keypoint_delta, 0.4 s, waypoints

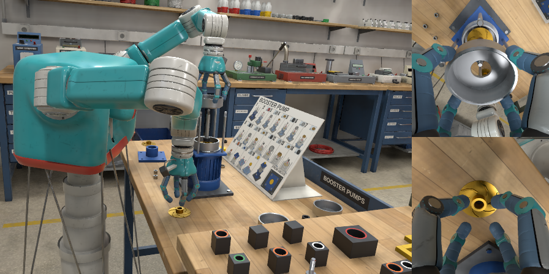R -43 451 951, -1 100 0, -30 0 95, 39, tips 0 -26 123, 26 0 124, 0 26 123, -26 0 123. L 26 190 1145, 0 100 0, 94 0 34, 78, tips 0 46 124, 45 0 123, 0 -45 123, -46 0 123. Base. Camera 498, 2 27 96, 100 -7 0

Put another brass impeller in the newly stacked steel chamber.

R502515500501499495498500504t500500500i500500500m500501500r500500500 L498511500487501494515501505t500490499i480497496m500520496r521497496 B500500500
